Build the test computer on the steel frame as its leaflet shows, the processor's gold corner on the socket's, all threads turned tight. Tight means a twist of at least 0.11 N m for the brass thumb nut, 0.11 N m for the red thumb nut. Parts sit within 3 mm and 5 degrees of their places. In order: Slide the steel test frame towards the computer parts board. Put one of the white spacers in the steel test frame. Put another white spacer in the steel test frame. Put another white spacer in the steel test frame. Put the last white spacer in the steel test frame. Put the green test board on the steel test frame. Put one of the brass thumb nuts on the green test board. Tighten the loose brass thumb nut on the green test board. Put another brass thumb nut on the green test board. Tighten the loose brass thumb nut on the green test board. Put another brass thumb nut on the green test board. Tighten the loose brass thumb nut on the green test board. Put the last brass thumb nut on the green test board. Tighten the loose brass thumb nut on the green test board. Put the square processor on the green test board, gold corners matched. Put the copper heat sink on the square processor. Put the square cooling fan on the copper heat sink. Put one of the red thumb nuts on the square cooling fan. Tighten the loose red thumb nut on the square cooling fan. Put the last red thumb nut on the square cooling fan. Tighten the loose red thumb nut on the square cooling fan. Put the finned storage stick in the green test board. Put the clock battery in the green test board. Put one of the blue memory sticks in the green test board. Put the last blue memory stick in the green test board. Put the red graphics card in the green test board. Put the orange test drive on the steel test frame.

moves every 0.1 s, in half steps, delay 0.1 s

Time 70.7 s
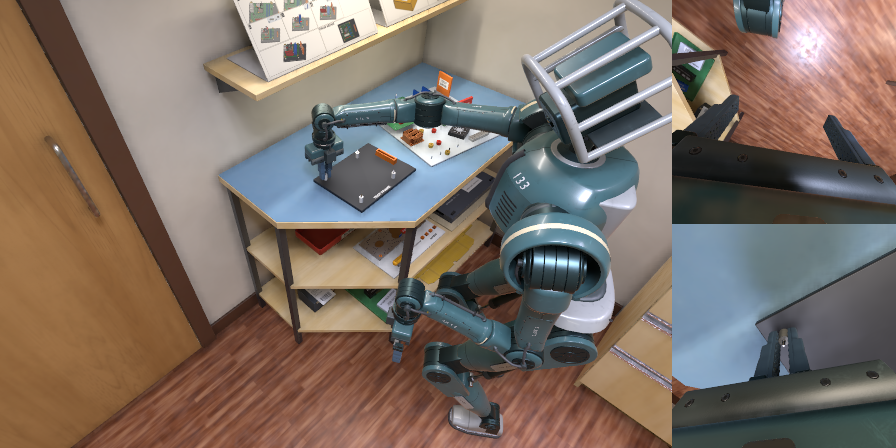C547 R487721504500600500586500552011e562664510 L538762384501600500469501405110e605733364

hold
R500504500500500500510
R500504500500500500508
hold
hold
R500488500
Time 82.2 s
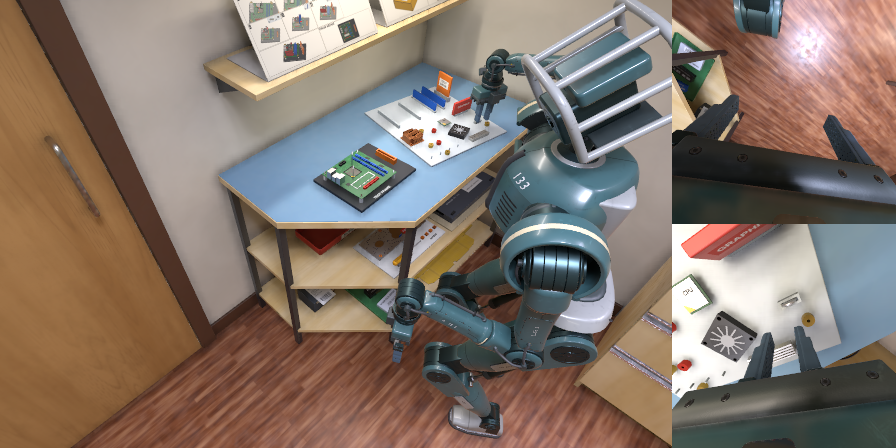C547 R628716575500600499594501534027e685648528 L538762384501600500469501405110e605733364

R532514519
R515508509
hold
R500498500500502498500
hold
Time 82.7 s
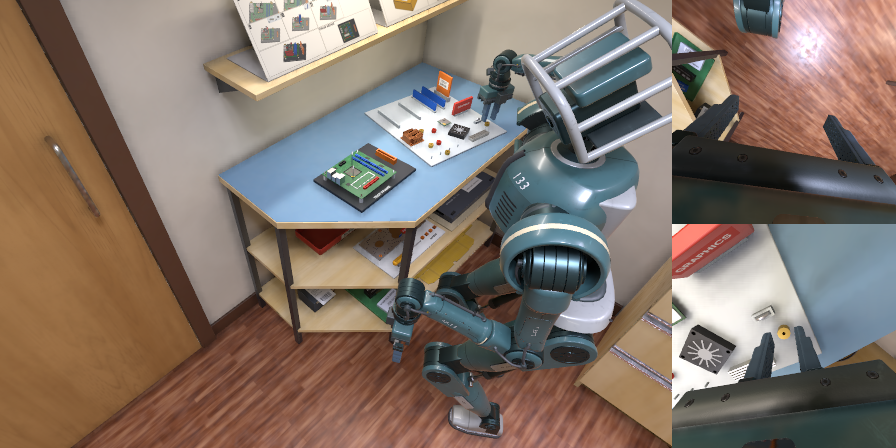C547 R634718578500600500595500532027e687648527 L538762384501600500469501405110e605733364

hold
R500510498
R498520498
R498522498
R500516500
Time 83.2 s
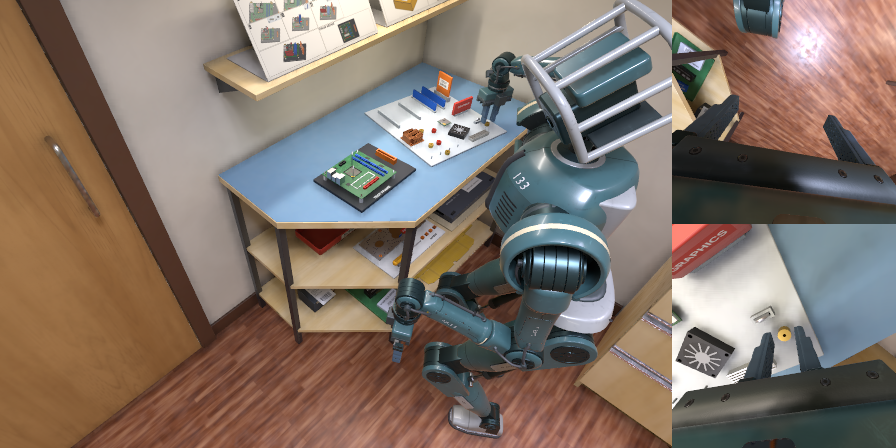C547 R633721578501600499595500532027e686648527 L538762384501600500469501405110e605733364

R500508500
hold
hold
R500500500500500500481
hold
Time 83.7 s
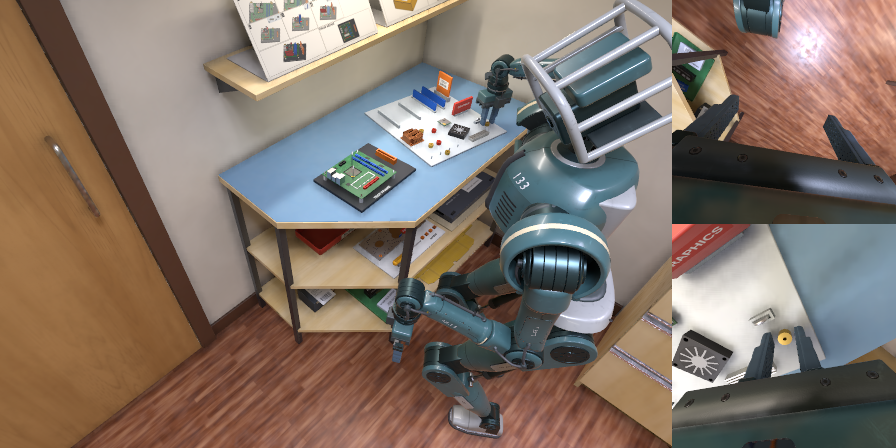C547 R633722578501600500595500532025e686648528 L538762384501600500469501405110e605733364

hold
hold
hold
hold
R498480498
R493460495500498500500
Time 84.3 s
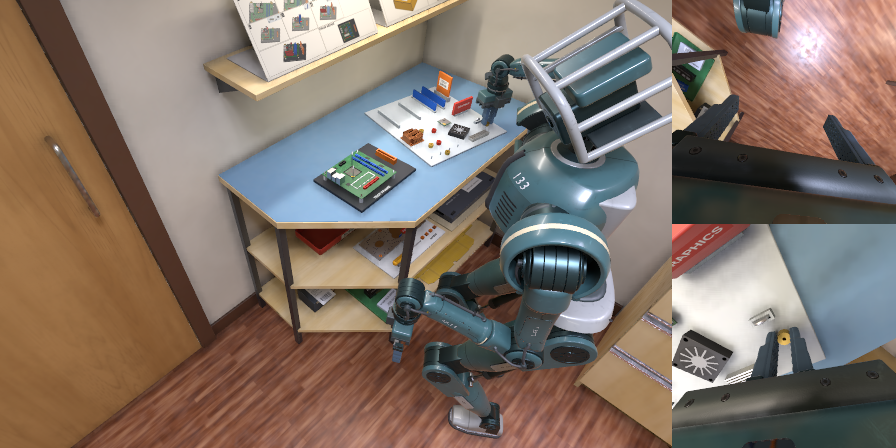C547 R633722578501600499595500532016e686648528 L538762384501600500469501405110e605733364

R483450486500486500500
R470452475500468500500e502498498
R457462464500444500500e496504504
R448474459500424500500e493506509
R442486455500414500500e485506515
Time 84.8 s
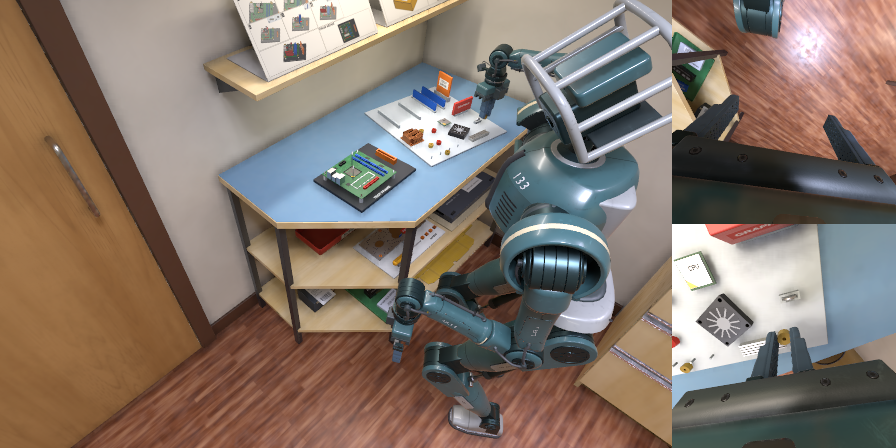C547 R625710571501600500577499564016e686648528 L538762384501600500469501405110e605733364

R440492453500412500500e480506520
R440496453500412500500e478508522
R440498453498412500500e476510524
R440500453498410500500
R440500453500410500500
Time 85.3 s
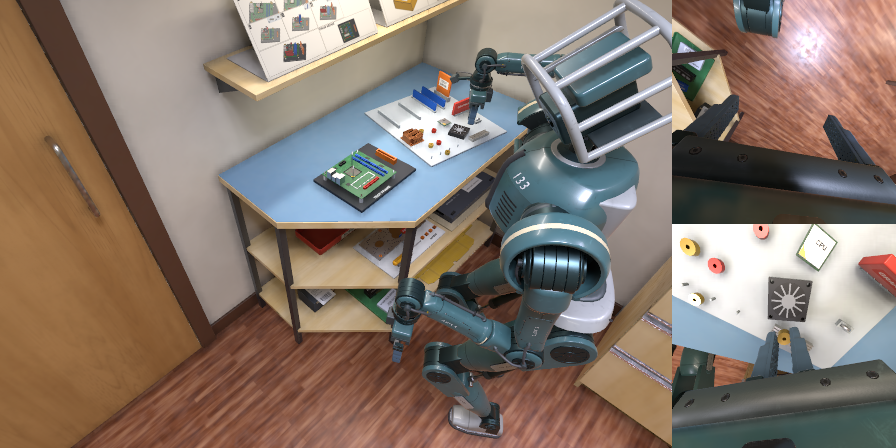C547 R609709559501600500507500600016e680650533 L538762384501600500469500405110e605733364

R439500451500412500500
R439500451500412500500
R440500453500412500500
R442498453500412500500
R442498453498410500500
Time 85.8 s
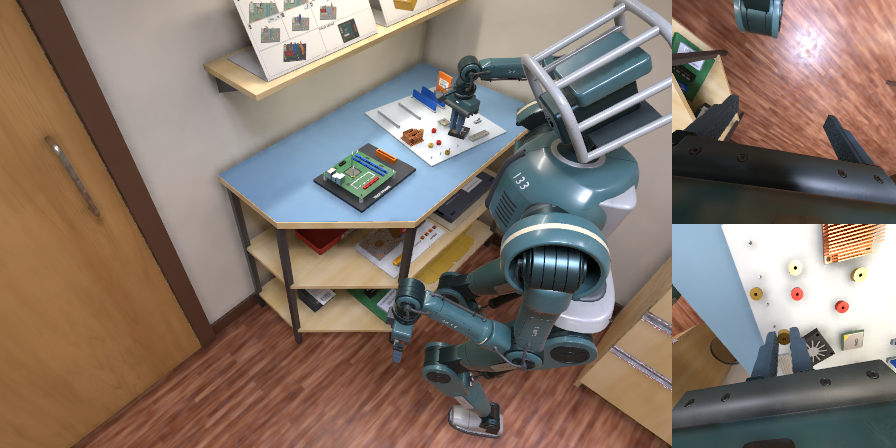C547 R593709546501600500433500575016e668651541 L538762384501600500469500405110e605733364

R440498453498410500500
R440500453500412500500
R439500451500412500500
R439500451500412500500
R440498453500410500500
